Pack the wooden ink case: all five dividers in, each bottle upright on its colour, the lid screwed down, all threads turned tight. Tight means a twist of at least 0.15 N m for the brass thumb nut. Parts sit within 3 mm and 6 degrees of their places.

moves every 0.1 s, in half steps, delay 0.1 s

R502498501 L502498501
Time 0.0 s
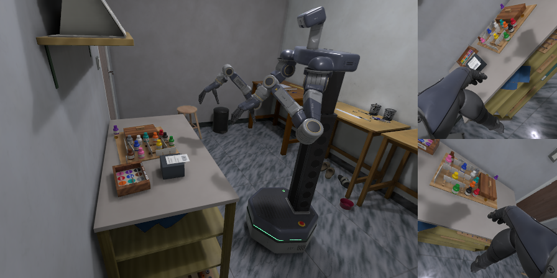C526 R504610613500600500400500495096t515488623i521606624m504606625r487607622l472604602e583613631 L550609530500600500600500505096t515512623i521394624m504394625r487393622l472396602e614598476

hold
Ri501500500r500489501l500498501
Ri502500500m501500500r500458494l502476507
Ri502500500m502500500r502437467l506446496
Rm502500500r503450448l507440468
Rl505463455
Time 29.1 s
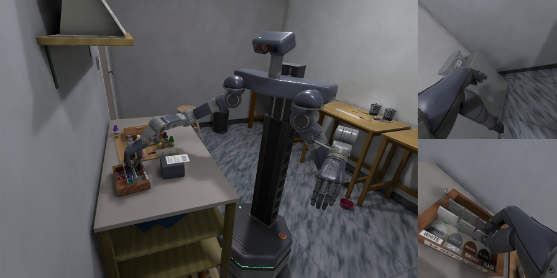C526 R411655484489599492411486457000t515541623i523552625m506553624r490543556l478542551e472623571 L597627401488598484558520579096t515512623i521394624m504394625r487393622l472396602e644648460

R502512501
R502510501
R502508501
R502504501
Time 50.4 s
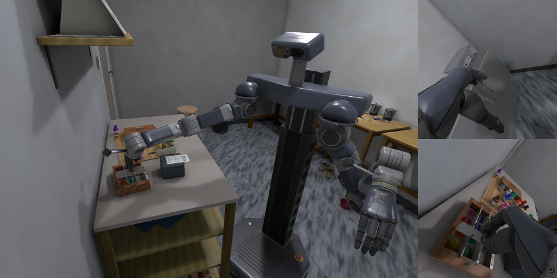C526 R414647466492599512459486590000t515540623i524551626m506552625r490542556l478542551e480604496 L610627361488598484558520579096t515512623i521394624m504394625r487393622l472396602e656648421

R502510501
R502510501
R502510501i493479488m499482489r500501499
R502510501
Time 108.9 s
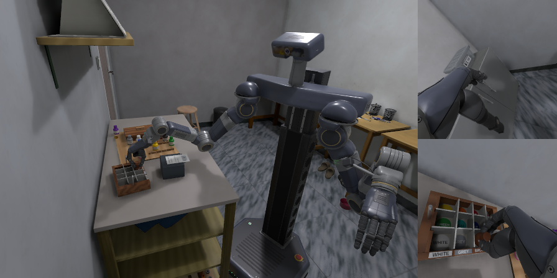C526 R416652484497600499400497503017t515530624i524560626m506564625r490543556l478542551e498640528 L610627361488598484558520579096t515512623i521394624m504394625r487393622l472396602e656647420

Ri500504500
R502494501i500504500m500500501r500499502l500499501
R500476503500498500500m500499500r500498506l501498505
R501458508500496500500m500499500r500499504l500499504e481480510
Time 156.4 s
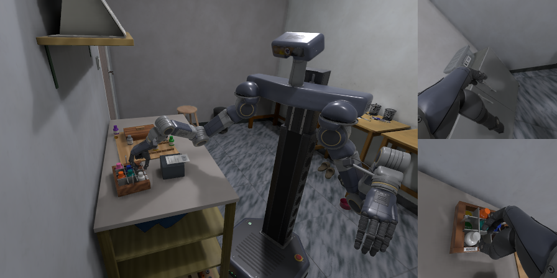C526 R425642475497600501400498492025t515527624i524567625m506567625r490540565l478539558e492632532 L610627360488598484558520579096t515512623i521394624m504394625r487393622l472396602e656647421

R501490618500460497500e539514584
R501496628498456499500m500501500l501500501
R501500630498454499500
R501500630500454500500
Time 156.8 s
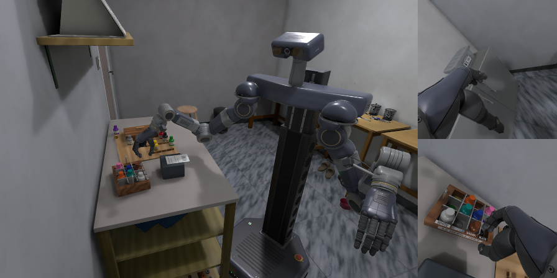C526 R425641498498600500407499464032t515523624i524570625m506571625r490540566l479539559e501635549 L610627361488598484558520579096t515512623i521394624m504394625r487393622l472396602e656647420

R501502630500454500500
R501502630501454498500
R500502625501456498500
R501504615501458498500
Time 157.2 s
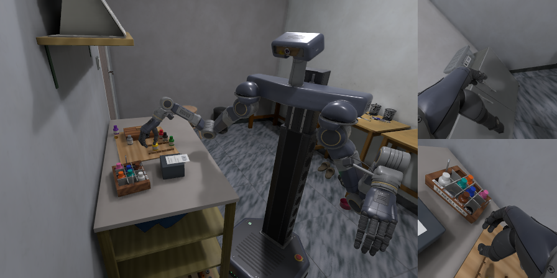C526 R424642527499600500424499435032t515523624i524570625m506571625r490540566l479539559e505632560 L609627361488598484558520579096t515512623i521394624m504394625r487393622l472396602e656647420

R502504602500464500500e497460537
R502504586500470500500
R502510565503476500500
R501518541503484500500
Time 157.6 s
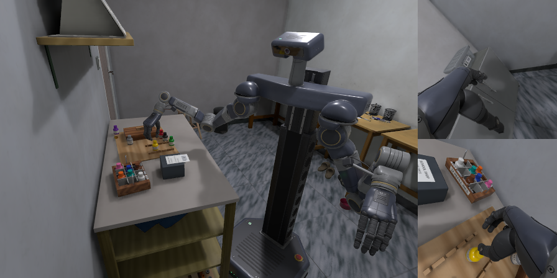C526 R424643548500600499442499418032t515523624i524570625m506571625r490540566l479539559e504624566 L609627361488598484559520579096t515512623i521394624m504394625r487393622l472396602e656647421

R502516523500492500500
R502506510500496500500
hold
hold
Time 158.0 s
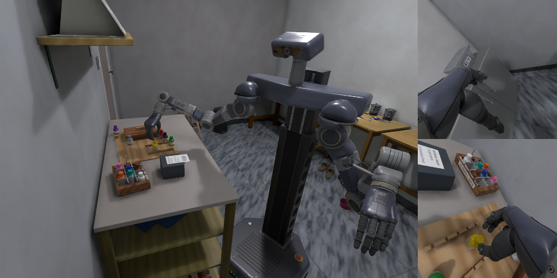C526 R424646552500600500448500415032t515523624i524570625m506571625r490540566l479539559e504624566 L609627361488598484559520579096t515512623i521394624m504394625r487393622l472396602e656647421

hold
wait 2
R504498498
hold
hold
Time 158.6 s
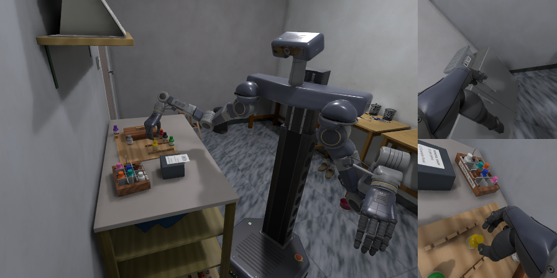C526 R424646552500600500448500415032t515523624i524570625m506571625r490540566l479539559e504624566 L609627361488598484559520579096t515512623i521394624m504394625r487393622l472396602e656647421

hold
R500506503
R499516504t500502500i500498500m500498500
R500526503t501505499i499499500m500497499
R502530501t500503500i500498500m500497500
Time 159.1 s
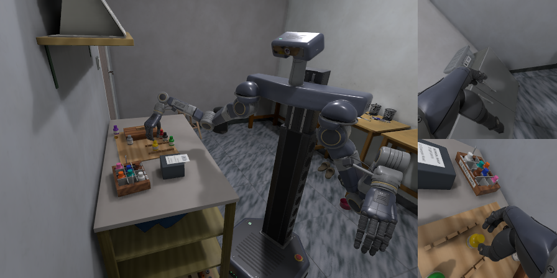C526 R424649552500600500448500415030t515524624i524569625m506570625r490540566l479539559e504625566 L609627361488598484558520579096t515512623i521394624m504394625r487393622l472396602e656647421

R503524500t500504500i500496500m500495500
R503514500
R502506501t500503500i500496500m500495500
Rt500503500i500496500m500495500
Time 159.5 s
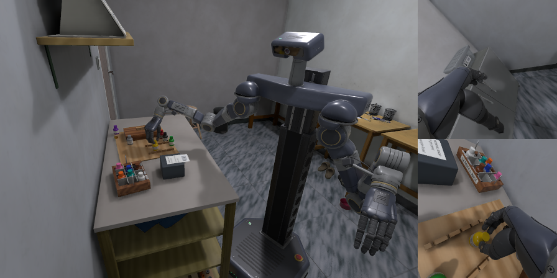C526 R424653552500600500448500415021t515529624i524565625m506564625r490540566l479539559e505626565 L609627361488598484559520579096t515512623i521394624m504394625r487393622l472396602e656647421

Rt500503500i500496500m500495500
R503498500t500503500i500496500m500495500
Rt500498500i500496500m500500499
Ri500496500m500501499
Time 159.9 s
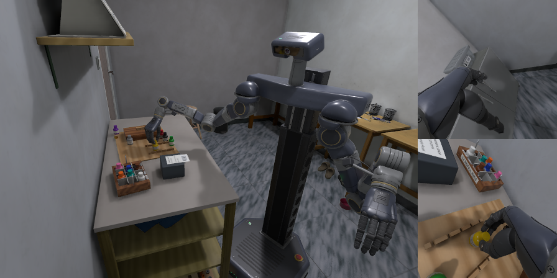C526 R424654552500600500448500415016t515530624i524561625m506561626r490540566l479539559e505627565 L609627361488598484558520579096t515512623i521394624m504394625r487393622l472396602e656647421

Rt500502499i500501500m500498499
Rt501511498i499499499m500495499r500500499l500500499
R503496500t501512498i499498499m500494499r500500497l500500497
R501480498t501512497i499495499m500494498
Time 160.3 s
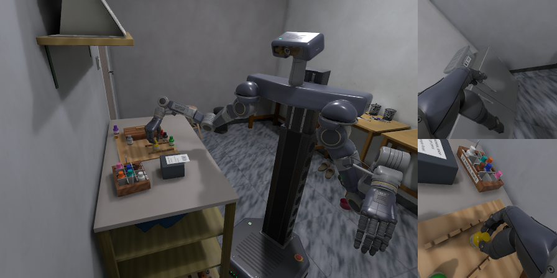C526 R424654552500600500448500415015t515530624i524560625m506560625r490540565l479539559e505627565 L609627361488598484559520579096t515512623i521394624m504394625r487393622l472396602e656647421

R499464492500502500500t501512496i499494498m499492497r500500497l501500497
R496460468500506500500t501513496i499493498m499491496r500500497
R492462442500510500500l501501498
R489466419500512500500t501514496r500500497l500500498e488504484
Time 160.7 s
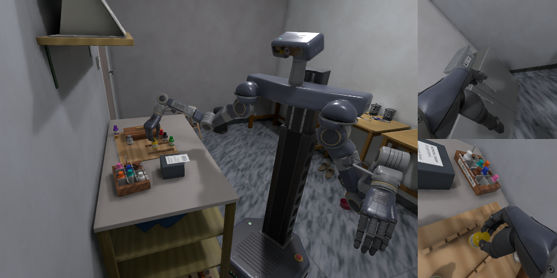C526 R423647547500600500445500416013t516531624i524560625m506560625r490540561l479539555e503626564 L609627361488598484558520579096t515512623i521394624m504394625r487393622l472396602e656647421

R485468402502514501500l500500498e483504480
R481470388500518500500t500515495r500501497l500500498e475504471
R480468379499520502500l500501498e467498461
R480466377499520502500i499493497m500491496r500501498e463492457
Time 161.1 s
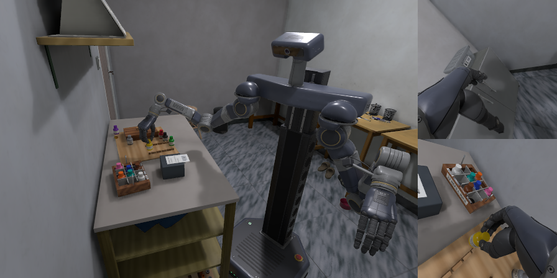C526 R419641525500600500435501424013t515531624i524559625m506560625r490541558l479540553e498626557 L609627361488598484558520579096t515512623i521394624m504394625r487393622l472396602e656647420

R478466375499520502500t501516495r500501498l500501499e457484452
R478470373500520500500l500501499e454480447
R478474373500520500500r500501499l500501499e455476439
R478484373499522502500t501517495m500490496r500502499e459478435
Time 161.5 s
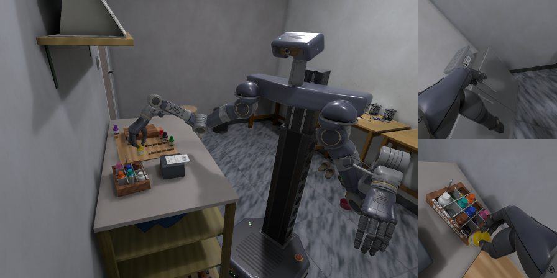C526 R414634497500600501425501434013t515531624i524559625m506560625r490542556l478541551e488621546 L609627361488598484558520579096t515512623i521394624m504394625r487393622l472396602e656647421

R480494374499522502500t501518494i498493498m500490495
R480498382499520502500t501519494i498492498m499489495
R482498392499516502500
R485508410500514500500
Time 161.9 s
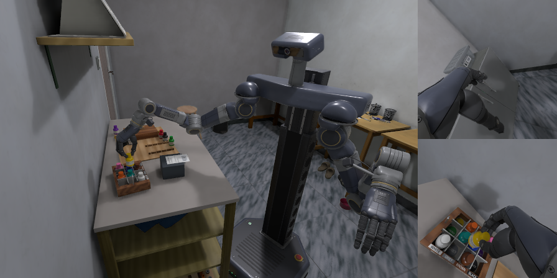C526 R409633470500600500416500446013t515531624i524559625m506560625r490543556l478542551e481616529 L609627361488598484558520579096t515512623i521394624m504394625r487393622l472396602e656647420

R489516430500512500500
R493528459499508502500
R499534486
R500524500
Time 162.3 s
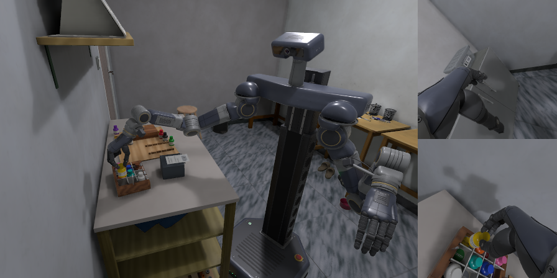C526 R407638457500600500412500453013t515532624i524559625m505559625r490543556l478542551e480616522 L610627360488598484558520579096t515512623i521394624m504394625r487393622l472396602e656648421

hold
hold
hold
R504502501499500504500
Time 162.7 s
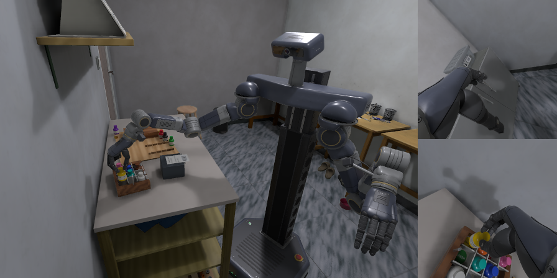C526 R407640457500600500412500453013t515532624i524559625m505559625r490543556l478542551e481617522 L610627361488598484558520579096t515512623i521394624m504394625r487393622l472396602e656648421

R504508501499500507500e505510512
R503514500
R502518501
R503526500
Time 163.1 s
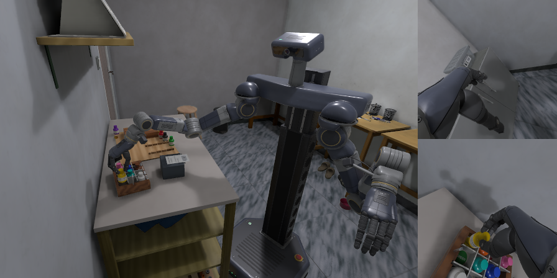C526 R407643457497600500412497453013t515532624i524559625m505559625r490543556l478542551e482619523 L610627361488598484558520579096t515512623i521394624m504394625r487393622l472396602e657648420

R502532501t500518494m500489494
R502532501
R502530501
R502522501499500502500
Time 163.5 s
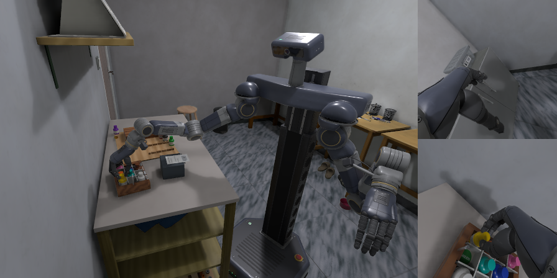C526 R407650457497600500412497453013t515532624i524559625m506559625r490543556l478542551e483623524 L609627361488598484558520579096t515512623i521394624m504394625r487393622l472396602e657648420

R502514501
R502506501
R502500501
hold
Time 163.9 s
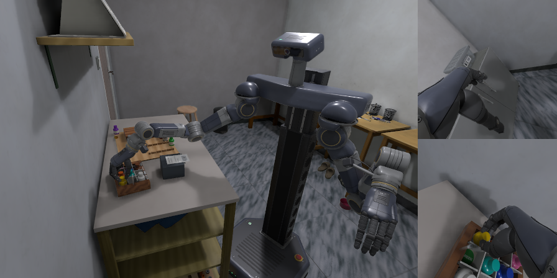C526 R407652457496600499412496453013t515532624i524559625m506559625r490543556l478542551e484624524 L610627361488598484558520579096t515512623i521394624m504394625r487393622l472396602e657648420

hold
hold
R502498501t500513496i499494497m500491496
R502496501t500505499i500498499m500497499
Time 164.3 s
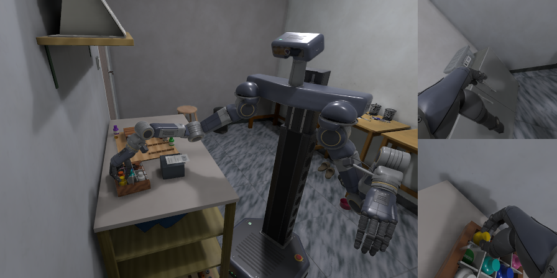C526 R407652457497600499412497453013t515531624i524559625m506559625r490543556l478542551e484624524 L610627361488598484558520579096t515512623i521394624m504394625r487393622l472396602e657648420

Rt500499500i500501500m500501500
Rt500498500i500502501m500502500
Rt500497500i500504501m500503500
Ri500503500m500503500
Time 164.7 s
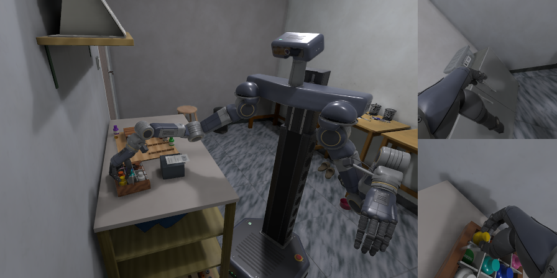C526 R407652457497600499412497453018t514528624i524562626m506562625r490543556l478542551e484624524 L609627361488598484558520579096t515512623i521394624m504394625r487393622l472396602e657648420

Ri500503500m500503500
Ri500503500r500499502l500499501
R502488501m500502500r500498506l501498506
R502468504r500498504l500498504
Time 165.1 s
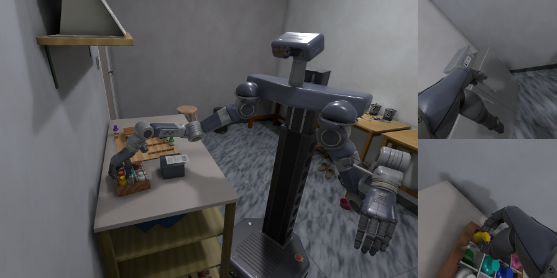C526 R407651457497600499412497453023t514527624i524565626m506565625r490542558l478540553e484623524 L609627361488598484558520579096t515512623i521394624m504394625r487393622l472396602e657648420

R504456520500498500500r500498506l501498504
R509458545m501500500r500499505l501499503
R514470573500498500500t501496500i500505500m501505500
R515484595501496498500e520512562
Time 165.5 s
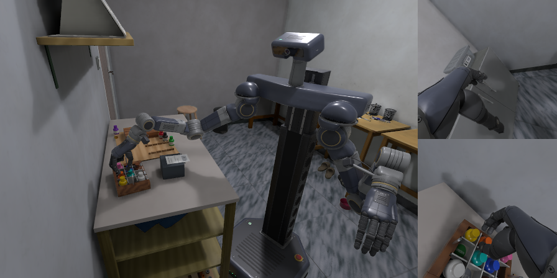C526 R408643466496600499413496452025t515526624i524567626m506567625r490540565l479538558e484623530 L610627361488598484558520579096t515512623i521394624m504394625r487393622l472396602e657648420

R516492609500496497500r500500501l500500501e526514570
R518494619500496497500l500500501
R520496623501494498500
R519494625l500501501
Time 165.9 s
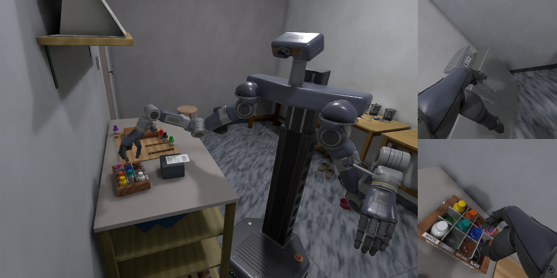C526 R412642491497600499414497448032t515523624i524571626m507571625r490540565l479538559e491627545 L609627361488598484558520579096t515512623i521394624m504394625r487393622l472396602e656647420

R520498626501496498500
R520500626500496497500
R520502623500494497500e538502551
R520500623
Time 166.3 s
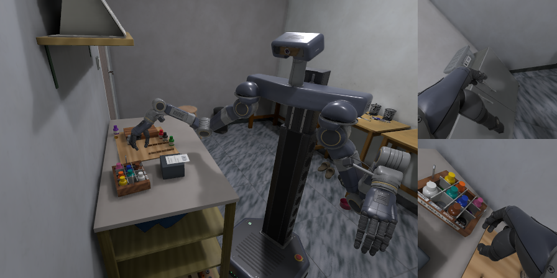C526 R416642518498600499416498446032t515523624i524571626m507571625r490540566l479539559e500630556 L609627361488598484558520579096t515512623i521394624m504394625r487393622l472396602e656647420

R519500625501496498500
R519500625501494498500
R520500626
R522500625500496500500
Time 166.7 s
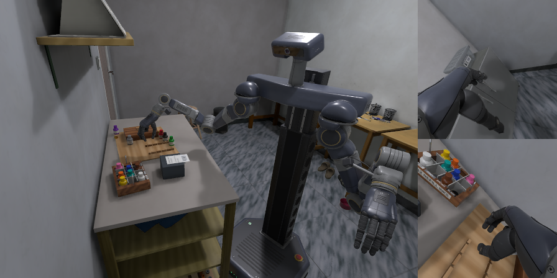C526 R419642546499600500418499443032t515523624i524571626m507571625r490540566l479539559e506628564 L609627361488598484558520579096t515512623i521394624m504394625r487393622l472396602e656647420

R520500623500496500500e520474538
R519500622501496498500
R520500618501496498500
R519500606501496498500
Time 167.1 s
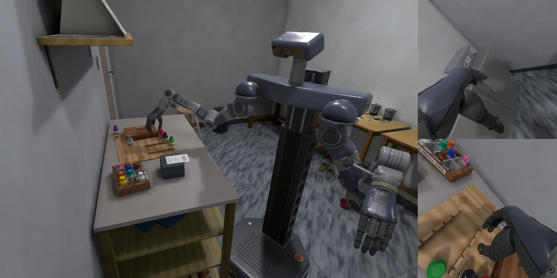C526 R423643572500600499420499440032t515523624i524571626m507571625r490540566l479539559e509622572 L609627361488598484559520579096t515512623i521394624m504394625r487393622l472396602e656647421

R517500594502496501500
R514502578500496500500
R511508560
R507516541
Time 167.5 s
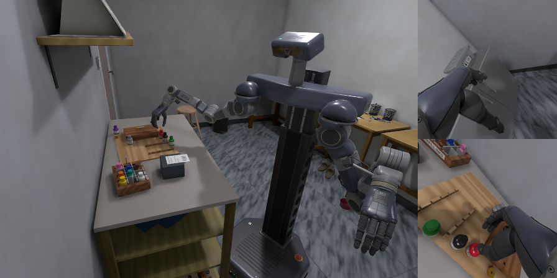C526 R426644590500600499421499438032t515523624i524571626m507571625r490540566l479539559e508615576 L609627361488598484558520579096t515512623i521394624m504394625r487393622l472396602e656647421

R504514522503500500500
R502506507
hold
hold
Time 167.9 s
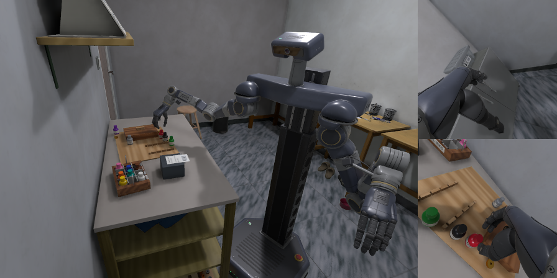C526 R426646593500600500421500438032t515523624i524571626m507571625r490540566l479539559e508614576 L609627361488598484558520579096t515512623i521394624m504394625r487393622l472396602e656647421

hold
R504506498
R504516498i500498500
R503526500t500505499i500496499m500497499
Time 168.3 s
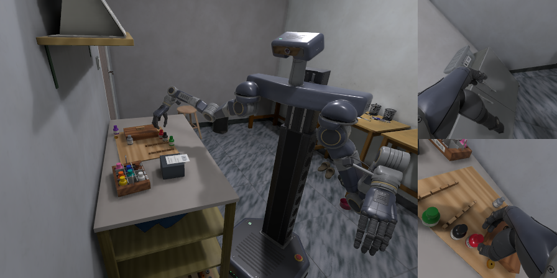C526 R426648593500600500421500438032t515523624i524570626m507571625r490540566l479539559e509615576 L609627361488598484558520579096t515512623i521394624m504394625r487393622l472396602e656647421

R501530498t500503500i500495500m500496500
R501524498t500504500i500494500m500495500
R503516500i500495500m500496500
Rt500503500i500494500m500495500
